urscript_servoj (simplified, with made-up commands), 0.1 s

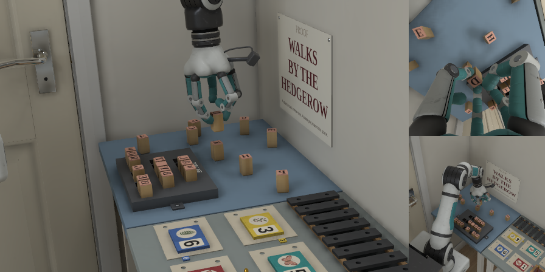R joints -17 37 94 -7 51 -152, 609 141 109, 0 -10 -99, -99 12 -1, 16, tips 0 -23 147, 26 -9 108, 8 10 146, -6 11 147, -26 -8 108. Torso joints 670. Camera 107 -1126 559, 33 88 -34, 93 -37 -6
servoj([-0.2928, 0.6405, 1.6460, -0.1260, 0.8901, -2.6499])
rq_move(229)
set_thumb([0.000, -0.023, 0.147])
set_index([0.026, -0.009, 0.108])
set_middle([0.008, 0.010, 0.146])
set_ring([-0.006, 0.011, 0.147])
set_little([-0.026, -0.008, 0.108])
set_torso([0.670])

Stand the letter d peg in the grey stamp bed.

servoj([-0.2905, 0.5101, 1.8712, -0.1407, 0.8064, -2.6249])
rq_move(253)
set_thumb([0.000, -0.013, 0.142])
set_middle([0.004, 0.003, 0.142])
set_ring([-0.003, 0.004, 0.144])
set_little([-0.026, -0.008, 0.109])
